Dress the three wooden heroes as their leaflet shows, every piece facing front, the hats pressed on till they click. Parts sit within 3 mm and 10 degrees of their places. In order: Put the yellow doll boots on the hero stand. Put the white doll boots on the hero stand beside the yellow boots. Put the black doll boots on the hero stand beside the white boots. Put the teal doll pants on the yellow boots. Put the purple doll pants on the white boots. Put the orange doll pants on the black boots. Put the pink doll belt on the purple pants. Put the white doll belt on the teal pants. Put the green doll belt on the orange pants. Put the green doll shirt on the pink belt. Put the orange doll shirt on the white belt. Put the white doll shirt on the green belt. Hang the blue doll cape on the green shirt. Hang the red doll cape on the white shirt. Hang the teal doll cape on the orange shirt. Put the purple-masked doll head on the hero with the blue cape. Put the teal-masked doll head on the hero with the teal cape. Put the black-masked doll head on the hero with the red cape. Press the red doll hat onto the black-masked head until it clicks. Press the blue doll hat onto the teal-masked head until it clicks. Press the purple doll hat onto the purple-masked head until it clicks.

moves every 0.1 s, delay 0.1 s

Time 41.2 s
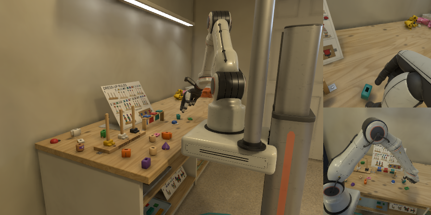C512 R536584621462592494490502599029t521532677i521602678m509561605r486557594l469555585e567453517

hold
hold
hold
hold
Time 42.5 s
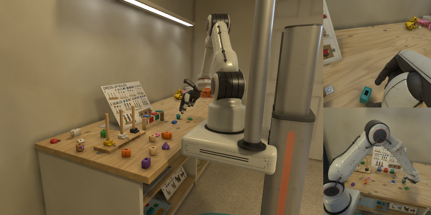C512 R533587623462592496489500599029t521532677i521602678m509561605r486557594l469555585e566455519

R489518500t500503500i500497500
R495517500t500505500i500495500
R498514500501499500500t500505500i500495500
R499507499t500504500i500494500
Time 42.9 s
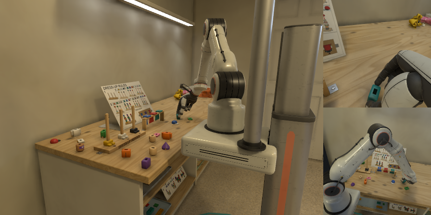C512 R529595624463593495489501599023t521535677i521598678m509561605r486557594l469555585e564459524

Rt500504500i500494500
Rt500504500i500494500
R500499499t500502499i500497499
Rt500507498i501493498m499501497r500501497l501501497
Rt501512497i502488497m500499495r500500496l501501496
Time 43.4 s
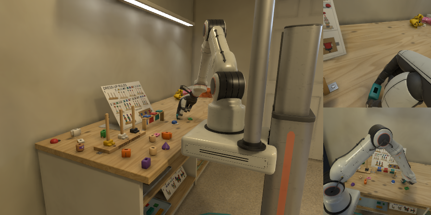C512 R529596623463593496488500599019t521537677i521595679m509561605r486557594l469555585e564460525

Rt501513497m500500495r500500496
Rt501513497i501488497m500500495r500500496l501501496
Rm500500495r500500496
R501498499m500500496r500501496l501501497
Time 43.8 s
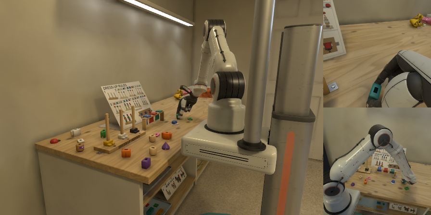C512 R529596623463593496488500599018t521538676i522594678m509562599r486557589l470556580e564460525

Rm500500496r500501496l500501497
Rm500500496r500501496l500501497
Rm500500496r500501496l500501497
Rm500501497r500501496l500501497
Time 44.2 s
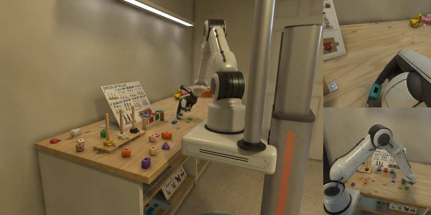C512 R529596623463593496488500599018t521538676i521593678m509562593r486558584l469558576e564460525

R499494498
R498484497500499500500m500502498r499502498
R493474493499496500500
R486467486499491500500
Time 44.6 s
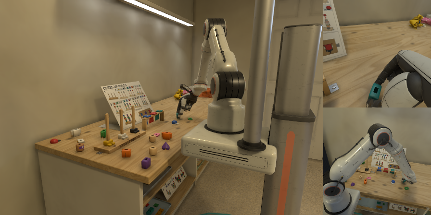C512 R529593623463593496488500599019t521538676i521593678m509563590r486559580l469559573e564459523

R478464475498486500500
R473465464496481500500
R471468456494478500500
R471472453494476499500
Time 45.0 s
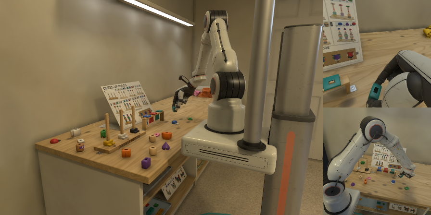C512 R520578613464592486469502595019t521538676i521593678m509564589r485560580l469559573e563451514

R469474451494475499500
R467475451495474499500
R465475451496473500500
R464477453497473502500
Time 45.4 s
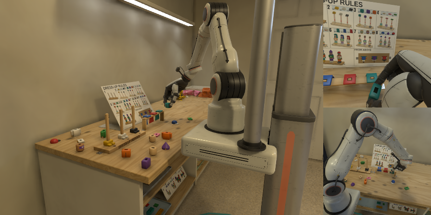C512 R507567592475592470438509578019t521539676i521593678m509564589r485560580l469559573e560445505

R462478452498473503500
R461480451499473503500
R462482451498473504500
R461483450498472504500
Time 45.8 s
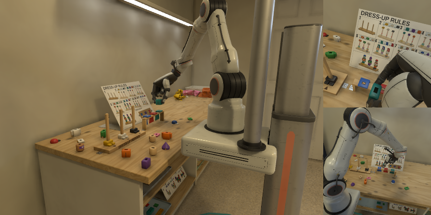C512 R492558571488591461413509548019t521539676i521593678m509564589r485560580l469559573e555443499

R462486450498472503500
R461487448498471503500
R461489448498471503500
R461490448498471503500
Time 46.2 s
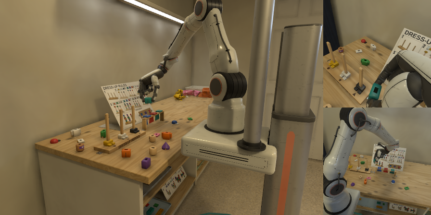C512 R476551549502591458401506509019t521539676i521593678m509564589r485560580l469559573e549443496

R461491447498471502500
R461493448498472502500
R460494446498472503500
R460495445498471503500
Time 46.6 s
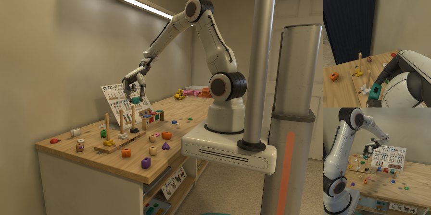C512 R460548527518591462406505466019t521539676i521593678m509564589r485560580l469559573e538445495

R462495447498472502500
R462495448499473502500
R466497452499475503500
R470499456499477503500
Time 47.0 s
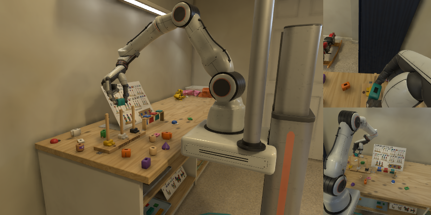C512 R444546505530591473429503430019t521539676i521593678m509564589r485560580l469559573e523451492

R477503466499483503500
R484507475499488502500
R492507485499492501500
R497503494
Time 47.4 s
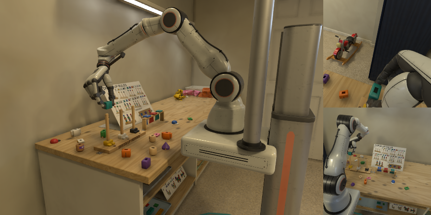C512 R433547490534592482451501413019t521539676i521593678m509564589r485560580l469559573e512457489

hold
R501499500500501501500
hold
hold
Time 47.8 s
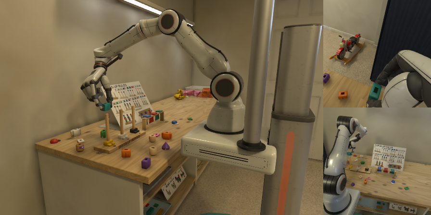C512 R432548488534592483454501411019t521539676i521593678m509564589r485560580l469559573e511458488

R502505501500500501500
R503510501500499502500
R503512500
R502511500
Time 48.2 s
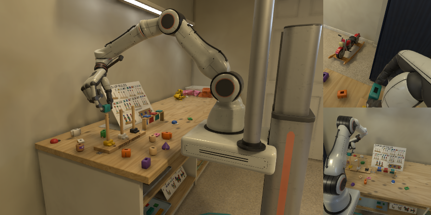C512 R432551488533593483454500411019t521539676i521593678m509564589r485560580l469559573e511458488

R501515500
R500520500
R500529499
R501536499
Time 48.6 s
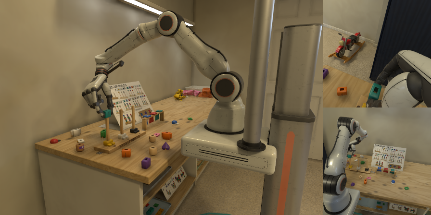C512 R432558488533593483454500411019t521538676i521593678m509564589r485560580l469559573e509460489

R502541499500500501500
R501539500
R501534500
R501529499
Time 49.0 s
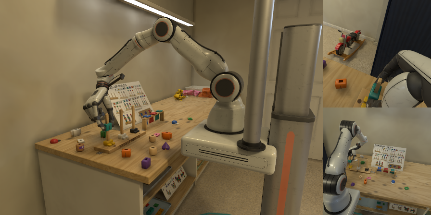C512 R432575488533593483454500411019t521538676i521593678m509564589r485560580l469559573e504466492

R501521499
R501514499
R501507499
hold
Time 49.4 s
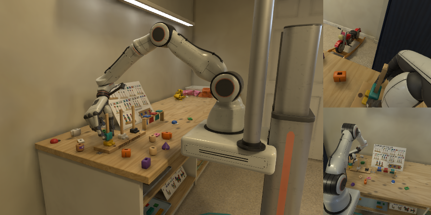C512 R432585488533593483454500411019t521538676i521593678m509564589r485560580l469559573e501470493

hold
hold
R501498500t500506499i501494499
R501497500t500501500i500499500
R501496499t500499500i500501500
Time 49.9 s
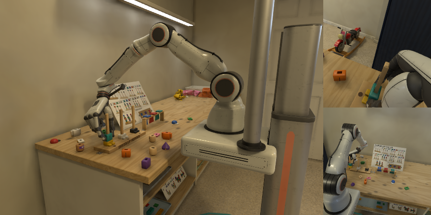C512 R432586488532593483454500411020t521538676i521594678m509564589r485560580l469559573e501470493

R501495499t500499500i500501500
R500493500t500498500i500502500
R500489500t500498500i500503500
R501481500t500495500i500506500m500499506r500500504l500499502
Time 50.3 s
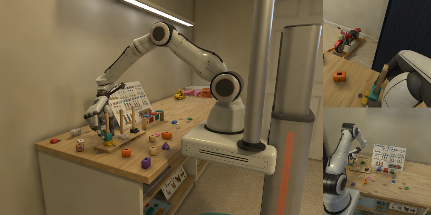C512 R432584488532593483454500411024t521535677i521596678m509564589r485560580l469559573e502470493

R502473500m500499508r500498505l501497508
R501463501t500498500m499499508r501496506l500499506
R500454501500501500500i500501500m499500508r500498507l501499503
R501444501501502501500m500500503r500499506l501500502
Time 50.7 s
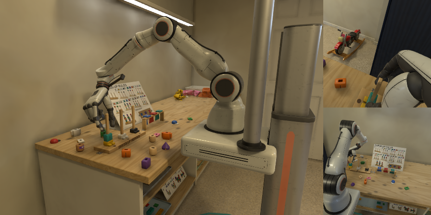C512 R432571488532593484454500411030t521531677i521601678m509562598r486557586l469557579e505465491

R505442498501502502500m500500503r500501505l501500502
R515451488501502501500m500500503r500500503l500500502
R527465477r500500503l500500502
R536489467499499498500m500500503l500500502
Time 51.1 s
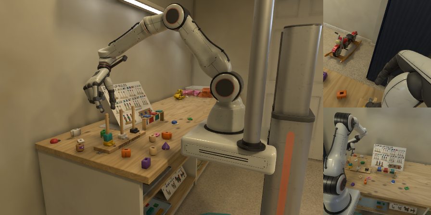C512 R436548485529595485451501413029t521531677i521602678m509562602r486557592l469557581e515454486

R540511463498498497500m500500503l501500502
R541525461498497496500
R539529461499497497500l501499501
R537533462499497497500
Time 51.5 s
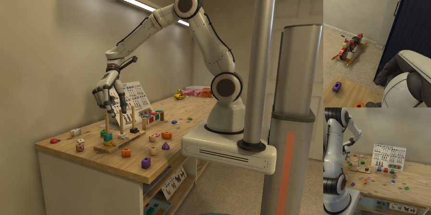C512 R453553469533593485454501411029t521531677i521602678m509562605r486557594l470557583e526445478

R535534464499497498500l500499501
R533537467499497499500
R530538470499497500500
R525536476499498501500
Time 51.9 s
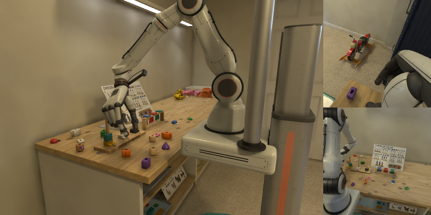C512 R467569454536592486458502409029t521531677i521602678m509562605r486557594l469555584e529443473

R521533482499499502500
R515527488
R511521492
R506511496
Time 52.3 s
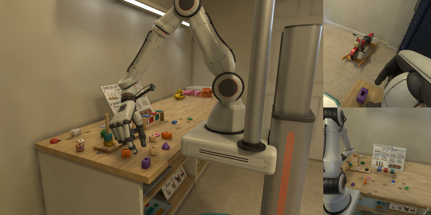C512 R475583447535593486460501408029t521531677i521602678m509562605r486557594l469555584e525444472

R503503499500499501500
R501499501
R500499501500500500500
hold
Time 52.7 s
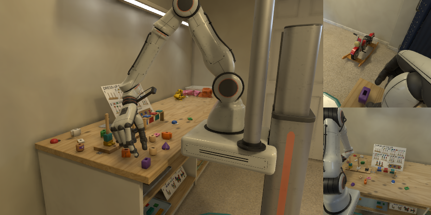C512 R476585446535593486461501408029t521531677i521602678m509562605r486557594l469555584e524445472

R501499500
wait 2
R501500501
hold
R501499501
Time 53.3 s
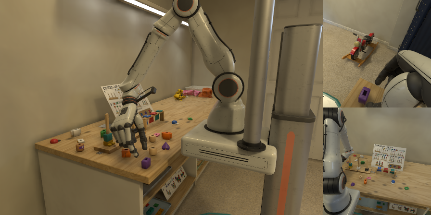C512 R476585446535593486460501408029t521531677i521602678m509562605r486557594l469555584e524445472

R501499501
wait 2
R509505495
R516511491
R516517491
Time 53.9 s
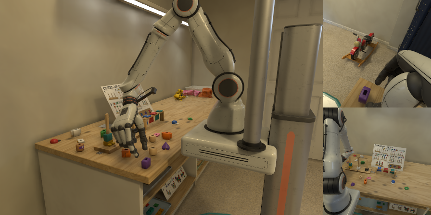C512 R477586446535593486460501408029t521531677i521602678m509562605r486557594l469555584e524445472

R510519494t500503500i500496500
R506518497t500505500i500494500
R503514499t500505500i500494500
R501508500t500505500i500494500
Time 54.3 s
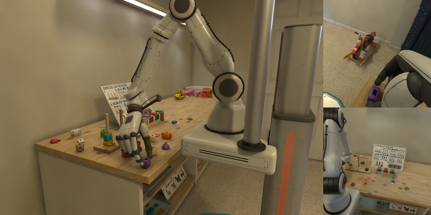C512 R482594443535593486461501408025t521534677i521599678m509562605r486557594l469555584e520447472

Rt500504500i500494500
Rt501500500i500497500
Rt500504499i500495498m500500499r500500499l501500499
Rt501509498i501491497m500500496r500500496l501501497
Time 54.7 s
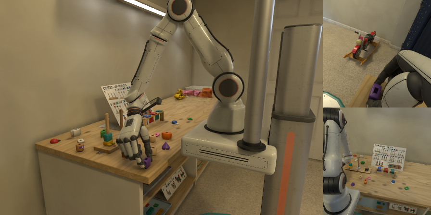C512 R482596443535593486461501408020t521537677i521594679m509562605r486557594l469555584e518448473

Rt501514497i502488497m500499495l501501496
R501497500t501513497m500500495r500500496l501501496
R501489501i501488497m500500495r500500496l501501496
R500480504m500500496r500500496
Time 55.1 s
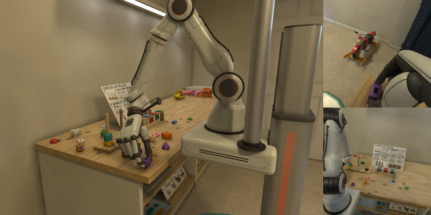C512 R482596443535593486460501408018t522538676i522593678m509562601r486557590l470556580e519448473

R497469511499501500500m500500496r500501496l500501497
R494462520499502499500m500500496r500501496l500501497
R490458531499503499500m500500496r500501496l500501497
R487458540499503499500m500500496r499501496l500501497
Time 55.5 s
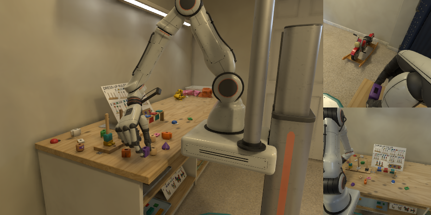C512 R480583447534593484459500409018t522538676i521593678m509562595r486557585l470558576e528443473

R483460547498503499500
R480464548498502500500m500501497r499502498l500501498
R477469550499502500500
R475473550500502500500t500512497m500502498r500502499
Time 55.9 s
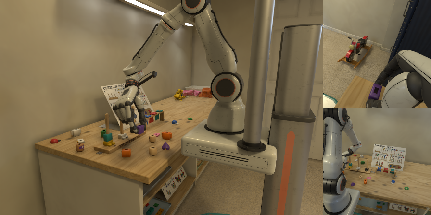C512 R472566466532593480454497411018t522538676i521593678m510562591r486559581l469559573e534441477

R472475552
R470478551501500499500
R469481550
R469482549502499498500
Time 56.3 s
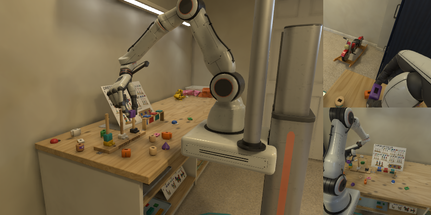C512 R460555488531593479452496412019t521538676i521593678m510564589r486560580l469560572e528446485

R471484544
R475488536502499499500
R482495527503499499500
R488501519
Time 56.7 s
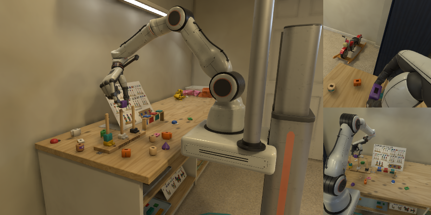C512 R448548506533592481453499412019t521538676i521593678m510564589r486560580l469560572e518455495

R494503510
hold
hold
hold
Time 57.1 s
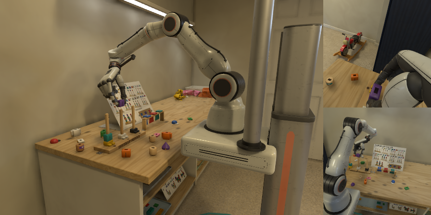C512 R445549512534592483453501412019t521538676i521593678m510564589r486560580l469560572e515459498

R501505500501501502500
R502510500502501504500
R503511500
R502510499
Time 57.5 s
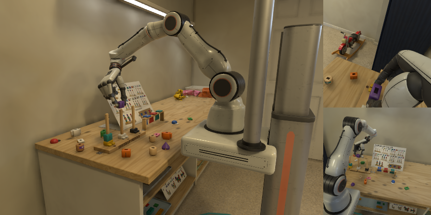C512 R445551512532594484453501412019t521538676i521593678m510564589r486560580l469560572e516458497

R501514500
R501521500500500501500
R501530499
R501536499
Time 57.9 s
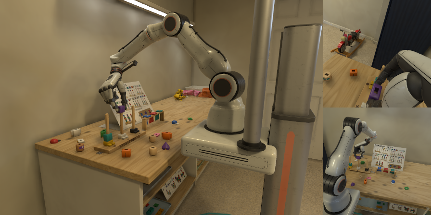C512 R445558512531594484453500412019t521538676i521593678m510564589r486560580l469560572e515459498

R501539500
R500539500
R501535500
R501529499
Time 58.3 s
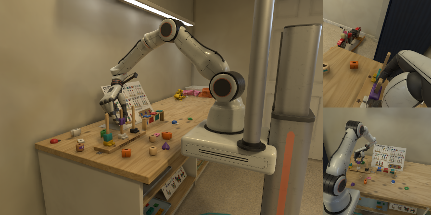C512 R445575512531594484453500412019t521538676i521593678m510564589r486560580l469560572e511465501

R501521500
R501514500
R501507500
hold
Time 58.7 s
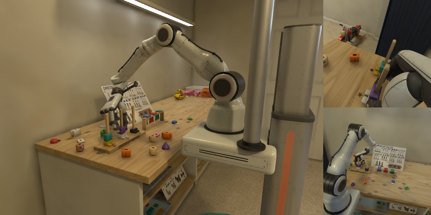C512 R445585512531594484453500412019t521538676i521593678m510564589r486560580l469560572e508470503

hold
R500499500t501509498i502491498r500501499
R500498500t500503499i500497499
R501497499t500499500i500501500r500499500
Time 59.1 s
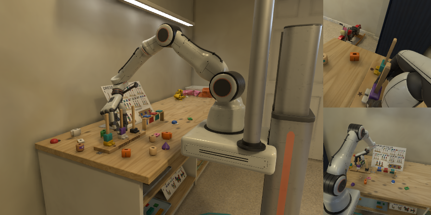C512 R445586512530594484453500412020t521538676i522593678m510564589r486561580l469560572e508470503

R501495499t500499500i500501500r500499500
R501492500t500498500i500502500
R501487500t500498500i500502500
R501479500t500495500i500506500m500499503r500500502l500499502
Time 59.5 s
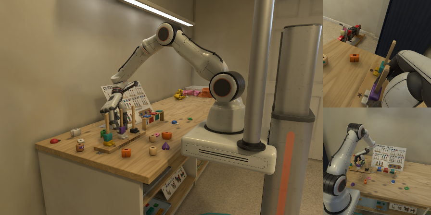C512 R445583512530594484453500412023t521536676i521596678m510564589r486560580l469560572e508469503

R500470500m500499508r500499502
R500459501500502500500m499499508r500498508l501497507
R500448501500505500500t501499500m499500509r500498506l501498504
R500440501500509499500m500499507l501498507
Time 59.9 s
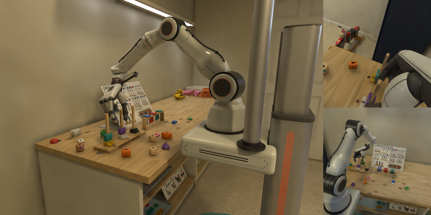C512 R445569512529594484451501413029t521531676i521601678m509563597r486558586l469557577e512463500

R502440499500513499500m500498506r500500503l501499506
R511456488498521498500m500499504
R522478477496526497500m500500503r500500503
R527500468495528497500m500501502r500500503l500500501
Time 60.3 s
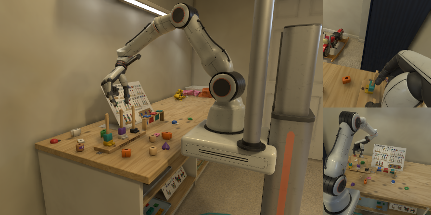C512 R447547508526594476430501428029t521531676i521602678m509561604r486558590l470555584e524451494

R527516464496527498500r499500503
R527527461498527498500
R525531459499527499500
R522538459499525499500r500500501
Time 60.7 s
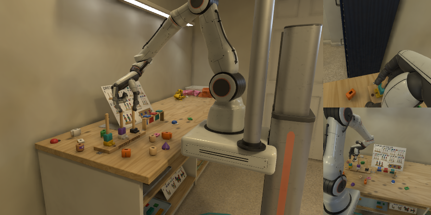C512 R457555492516591463407501462029t521531676i521602678m509562605r486557593l469555584e541440481

R518545464499522499500
R508546473498517499500
R498545482496512500500
R492538489496507501500
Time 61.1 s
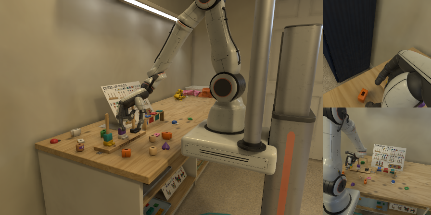C512 R462574477506590456400502492029t522531676i521602678m509562605r486557594l469555584e547437475

R493530492498504502500
R496517495
R499506498
hold
